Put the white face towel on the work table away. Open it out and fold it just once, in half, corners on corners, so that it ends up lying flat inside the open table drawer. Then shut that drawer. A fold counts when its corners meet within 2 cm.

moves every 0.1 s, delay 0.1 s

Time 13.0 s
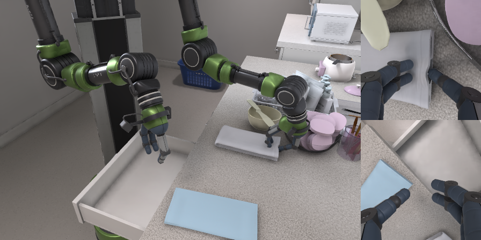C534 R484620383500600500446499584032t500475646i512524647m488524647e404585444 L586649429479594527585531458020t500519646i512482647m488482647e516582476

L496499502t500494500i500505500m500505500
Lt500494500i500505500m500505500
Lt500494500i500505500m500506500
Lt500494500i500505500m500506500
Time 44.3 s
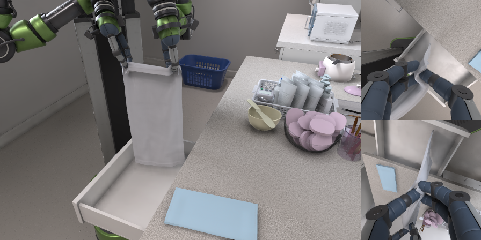C534 R457578442534592480502520598000t500491645i512504646m488505647e365560437 L495576430509597522525519405000t500506644i512490647m488492647e498565506

R497519482512514504500 L496518483483508504500
R496522478514517505500 L495522480480509505500
R494527473513517505500 L493527476479510505500
R492531468512517506500 L492531471481509505500
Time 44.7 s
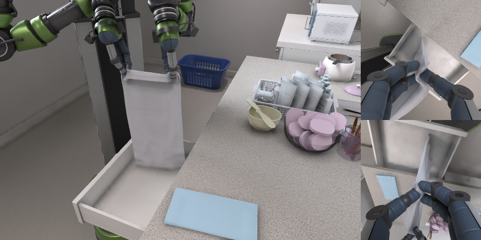C534 R456583437528595487516509598000t500492645i512504646m488505647e364561445 L493581424506600505517504402000t500506644i512490646m488492647e500563516

R490534464508513505500 L489534466486508504500
R488536461505509505500 L488536462491506503500
R486537459502506504500 L487537459495504502500
R485538458501505504500 L486537458498503501500
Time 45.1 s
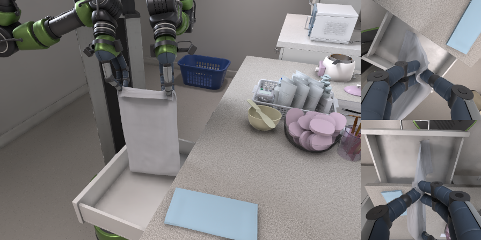C534 R453593426521597492529501596000t500492645i512504646m488505647e363560454 L490592414502600491509491401000t500506644i512490646m488492647e500563517

R485538459500504504500 L486537458499503501500
R485539459499503504500 L486537458
R486538459499503503500 L486537458500503501500
R486538459499503503500 L486537458500503502500
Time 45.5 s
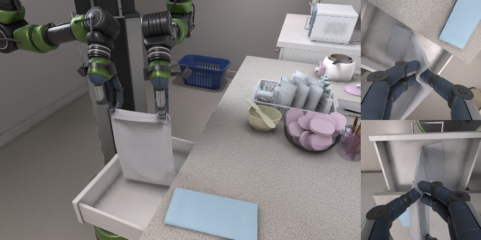C534 R449605413517598492532502595000t500492645i512504646m488505647e364560461 L486603401501600490506490401000t500506644i512490646m488492647e498565506

R486538459499503503500 L486537458
R485538459498503504500 L487538458500502502500
R485538459498503504500 L487537458500503501500
R485538459498503504500 L487537459500503501500
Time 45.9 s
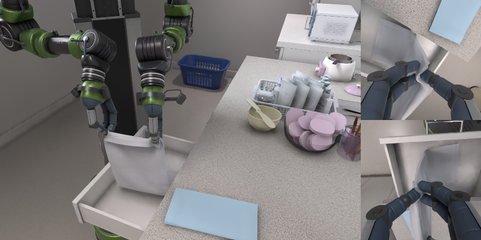C534 R445615401514599491535503594000t500492645i512504646m488505647e368561465 L482614389499600491504491400000t500506644i512490646m488493647e496566497

R486536461 L487535461500503501500
R487534464499502503500 L488532464
R488530468499502503500 L489528467499502501500
R490526472499502503500 L491525471499502501500
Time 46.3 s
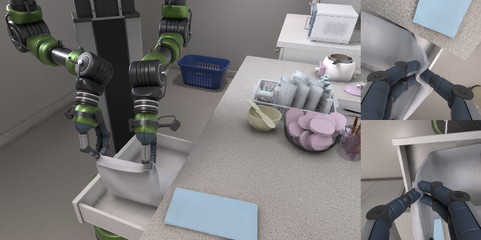C534 R441628387510599490537506593000t500492645i512504646m488505647e377563465 L478626375498600492501492400000t500506644i512490646m488493647e494565481

R491522476499502502500 L492521476
R493518481499502502500 L494517481
R495513488m500476487 L496511488500501501500
L498506494
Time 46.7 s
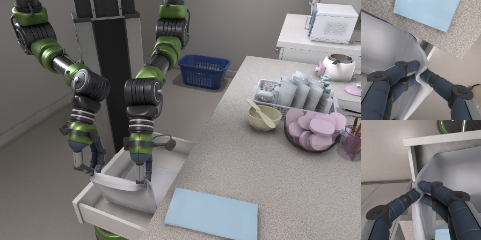C534 R438634380508599489539507592000t500492645i512504646m488505647e382564463 L475633368497600492499492400000t500506644i512490646m488493647e492564473

R498503498
hold
hold
hold
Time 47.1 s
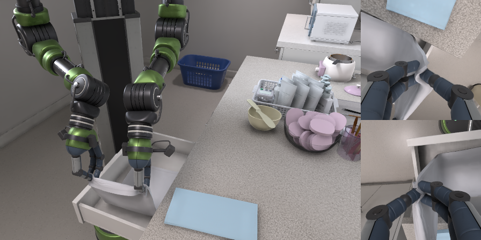C534 R438636379507599489539508592000t500492645i512504646m488505647e383564463 L475634367497600492499492400000t500506644i512490646m488493647e492563472

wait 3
R502503506 L502503506500500499500
R504506511500500499500 L505507512500500498500
R506510517 L507511518500500497500
R508512521500499499500 L509513522499499497500
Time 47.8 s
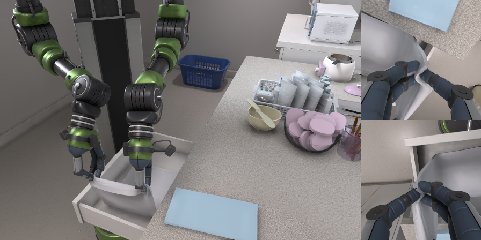C534 R439637381508599489539508592000t500492645i512504646m488505647e382564463 L476636369498600492499492400000t500506644i512490646m488493647e492564475

R509515525501499499500 L511516526500499497500
R511517528501499498500 L512519530500499496500
R512520531 L513521533500499496500
R513522533501499498500 L515524536500500495500
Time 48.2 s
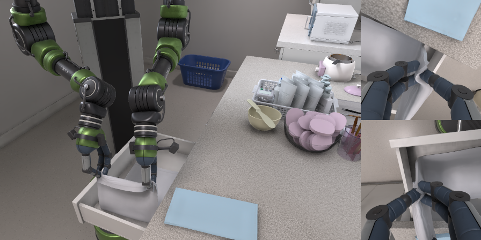C534 R442642388509599489538506592000t500492645i512504646m488505647e379564463 L479641378502600492500492400000t500506644i512490646m488493647e494565482

R513525536501499498500 L516527539500500495500
R514527538501499498500 L516530541499500495500
R513531539501499497500 L515533541499499494500
R512534538 L514536540499499494500
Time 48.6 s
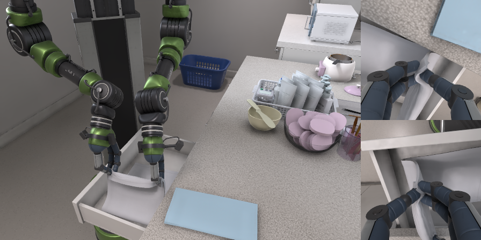C534 R447650399512599490537505593000t500492645i512504646m488505647e377564460 L484650390507599492500492400000t500506644i512490646m488493647e496566491

R511537537500500497500 L512538538498500493500
R510539536 L511539536498500493500
R510540535500500498500 L510539534498500493500
R509538534500500498500 L510538533498500494500
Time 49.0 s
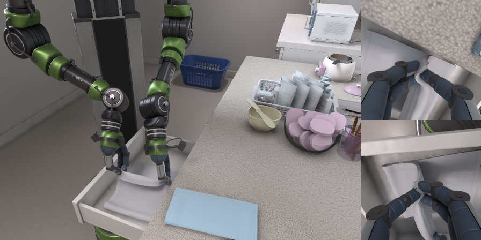C534 R450662410514598489537505593000t500492645i512504646m488505647e378564456 L488662401514598490500490400000t500506644i512490646m488493646e497566497

R508534533 L510534532498500495500
R508530531 L510530531498500496500
R507525530 L509524530
R507520528 L508520528
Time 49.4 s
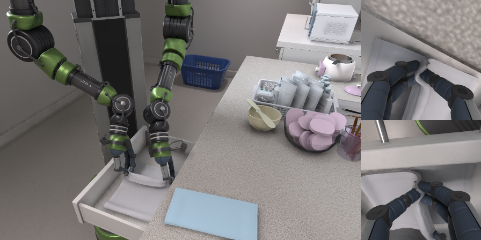C534 R453672420516598489537504593000t500492645i512504646m488505647e383565452 L491672410519598489499488401000t500506644i512490646m488493646e498566499

R506516526 L508516525500500499500
R505513523 L507513522
R504511519 L506511518
R503509516 L505508515
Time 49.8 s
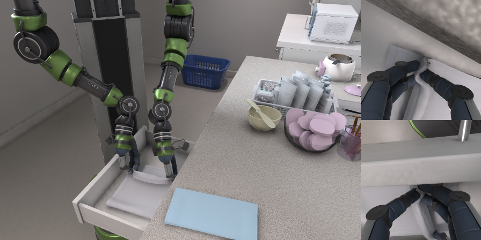C534 R455676427516598489537504593000t500492645i512504646m488505647e388566450 L493677418519597489499488401000t500506644i512490646m488493646e498565502

hold
R500503506
L501501502
hold
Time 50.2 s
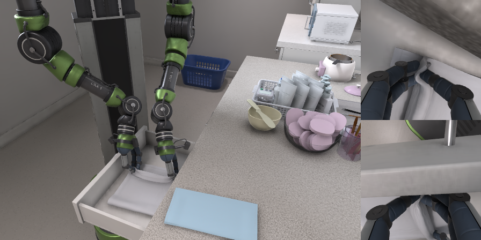C534 R456678429516598489537504593000t500492645i512504646m488505647e390566450 L494678420520597489499489401000t500506644i512490646m488493646e499565503

R499500502500500501500
hold
hold
Rt500528483 Lt500473483i500523488m500523488
